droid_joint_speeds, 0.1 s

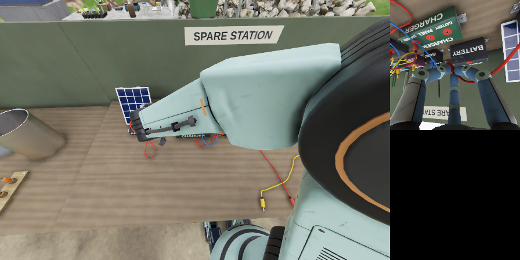R joints -50 10 114 -74 50 60, 440 268 156, 70 -17 -69, 59 68 44, 8, tips 0 -18 146, 9 2 144, -9 3 144. Torso joints 141. Base. Head -3 54. Camera 57 206 582, 58 -3 -81, -5 -100 0

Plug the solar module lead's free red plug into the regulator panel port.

[0.27, -0.25, 0.29, -0.19, -0.48, 1.20, 1.00, 0.000, 0.000, 0.000, 0.000, 0.000, 0.000, 0.000, 0.000, 0.000, 0.000, 0.000, 0.000, 0.00, 0.00, 0.00]
